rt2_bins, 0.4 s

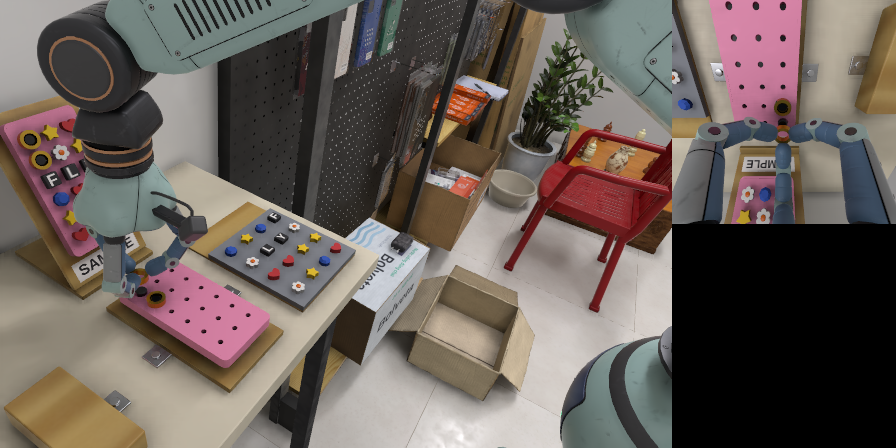R 472 410 61, -1 1 -100, 22 98 0, 15, tips 0 -17 133, 13 7 133, -13 7 133. Base. Camera 71 549 464, 52 -60 -60, -67 -73 15

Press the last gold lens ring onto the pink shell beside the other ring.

0 128 128 121 128 128 128 255 128 128 128 129 128 129 128 128 128 128 128 128
